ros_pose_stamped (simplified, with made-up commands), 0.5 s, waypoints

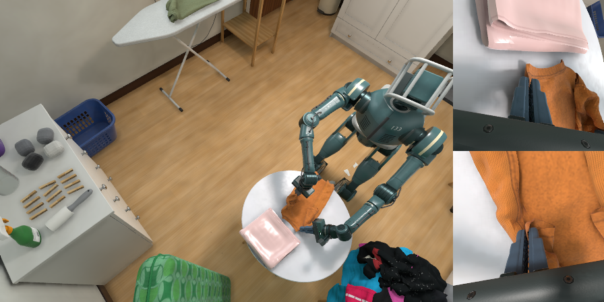R 576 -69 754, 0 -1 -100, 6 100 -1, 4. L 706 75 736, 37 -64 -68, -39 -77 50, 3. Base. Camera 1215 -14 2134, -34 -33 -88, -73 68 2
right_pose: {position: {x: 0.5761, y: -0.0689, z: 0.7541}, orientation: {x: 0.029, y: 1.000, z: -0.004, w: 0.001}}
right_gripper: {position: 0.0040}
left_pose: {position: {x: 0.7059, y: 0.0754, z: 0.7360}, orientation: {x: 0.906, y: -0.131, z: 0.250, w: 0.314}}
left_gripper: {position: 0.0028}
base: {forward: 0.0000, left: 0.0000, turn_left: 0.000}

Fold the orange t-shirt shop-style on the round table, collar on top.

right_pose: {position: {x: 0.5795, y: -0.0333, z: 0.7713}, orientation: {x: 0.145, y: 0.989, z: -0.004, w: 0.000}}
right_gripper: {position: 0.0058}
left_pose: {position: {x: 0.7060, y: 0.0754, z: 0.7360}, orientation: {x: 0.906, y: -0.130, z: 0.250, w: 0.314}}
left_gripper: {position: 0.0000}
base: {forward: -0.0002, left: 0.0000, turn_left: 0.000}
